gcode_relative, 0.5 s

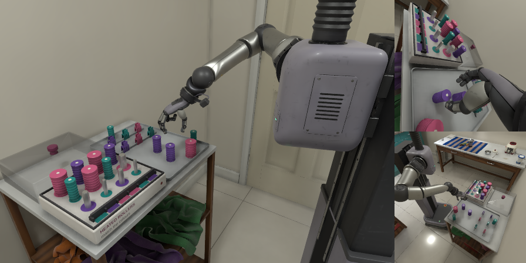R 428 -192 134, 1 -1 -100, 96 29 1, 46, tips 12 10 104, 20 68 105, 6 69 105, -8 34 55. Base. Camera 200 563 521, 17 -88 -45, -98 -19 1

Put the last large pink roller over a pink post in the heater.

G91 G1 X-32.7 Y-37.5 Z-35.0 A0.4 B0.1 C-1.3 S45.7
